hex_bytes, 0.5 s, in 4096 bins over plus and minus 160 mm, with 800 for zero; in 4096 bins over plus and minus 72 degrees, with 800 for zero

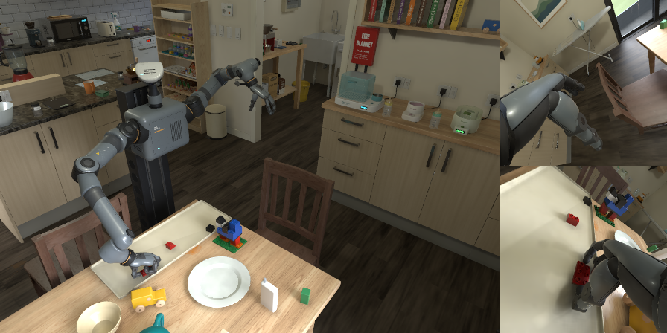R -421 1103 961, 0 100 1, 87 -1 49, 30, tips 17 15 108, 27 78 109, 6 44 75, -13 40 67. L 60 674 1668, 1 100 -1, -91 1 42, 96, tips 17 13 122, 29 -106 123, 6 -107 125, -18 -107 121. Base. Camera 1106, 0 52 85, 100 0 0

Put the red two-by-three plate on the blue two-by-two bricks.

7FC7FB7C3800800800C3880B83C7FB7F17C3803800800800800800800800800800800800800000800800800800800800800800800800800800800800800
